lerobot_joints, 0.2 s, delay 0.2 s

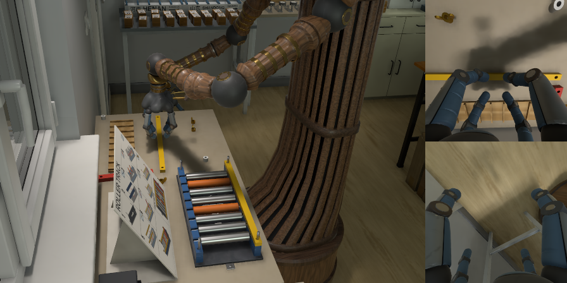R joints 102 46 -112 78 47 -66 -95, 417 -621 559, 0 0 -100, 0 100 0, 195, tips 0 -110 179, 109 0 179, 0 109 179, -109 0 179. L joints 21 68 -99 97 67 -85 21, 600 -45 848, 0 0 -100, -54 84 0, 50, tips 0 35 179, 35 0 179, 0 -35 179, -35 0 179. Torso joints 382. Base. Camera 992 1494 1753, -32 -80 -51, -93 35 3
{"right_j1.pos": 101.6, "right_j2.pos": 46.2, "right_j3.pos": -111.9, "right_j4.pos": 77.6, "right_j5.pos": 47.3, "right_j6.pos": -65.6, "right_j7.pos": -95.5, "right_grip.pos": 100, "right_thumb_x.pos": 0.0, "right_thumb_y.pos": -109.6, "right_thumb_z.pos": 178.9, "right_index_x.pos": 109.4, "right_index_y.pos": 0.0, "right_index_z.pos": 179.0, "right_middle_x.pos": 0.0, "right_middle_y.pos": 109.4, "right_middle_z.pos": 179.0, "right_ring_x.pos": -109.4, "right_ring_y.pos": 0.0, "right_ring_z.pos": 179.0, "left_j1.pos": 21.1, "left_j2.pos": 68.0, "left_j3.pos": -98.6, "left_j4.pos": 97.1, "left_j5.pos": 66.9, "left_j6.pos": -84.7, "left_j7.pos": 21.3, "left_grip.pos": 26, "left_thumb_x.pos": 0.0, "left_thumb_y.pos": 34.8, "left_thumb_z.pos": 178.5, "left_index_x.pos": 34.7, "left_index_y.pos": 0.2, "left_index_z.pos": 178.8, "left_middle_x.pos": 0.0, "left_middle_y.pos": -34.7, "left_middle_z.pos": 178.8, "left_ring_x.pos": -34.7, "left_ring_y.pos": -0.3, "left_ring_z.pos": 178.5, "t1.pos": 382.3, "forward.pos": 0.0, "left.pos": 0.0, "turn_left.pos": 0.0}

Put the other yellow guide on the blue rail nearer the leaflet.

{"right_j1.pos": 101.6, "right_j2.pos": 46.2, "right_j3.pos": -111.9, "right_j4.pos": 77.5, "right_j5.pos": 47.3, "right_j6.pos": -65.6, "right_j7.pos": -95.5, "right_grip.pos": 100, "right_thumb_x.pos": 0.0, "right_thumb_y.pos": -109.6, "right_thumb_z.pos": 178.9, "right_index_x.pos": 109.4, "right_index_y.pos": 0.0, "right_index_z.pos": 179.0, "right_middle_x.pos": 0.0, "right_middle_y.pos": 109.4, "right_middle_z.pos": 179.0, "right_ring_x.pos": -109.4, "right_ring_y.pos": 0.0, "right_ring_z.pos": 179.0, "left_j1.pos": 20.9, "left_j2.pos": 67.2, "left_j3.pos": -100.0, "left_j4.pos": 95.7, "left_j5.pos": 66.0, "left_j6.pos": -82.9, "left_j7.pos": 20.8, "left_grip.pos": 23, "left_thumb_x.pos": 0.0, "left_thumb_y.pos": 31.8, "left_thumb_z.pos": 177.5, "left_index_x.pos": 29.7, "left_index_y.pos": 0.2, "left_index_z.pos": 176.8, "left_middle_x.pos": 0.0, "left_middle_y.pos": -29.7, "left_middle_z.pos": 176.8, "left_ring_x.pos": -30.8, "left_ring_y.pos": -0.3, "left_ring_z.pos": 176.5, "t1.pos": 382.4, "forward.pos": -0.1, "left.pos": 0.0, "turn_left.pos": 0.0}
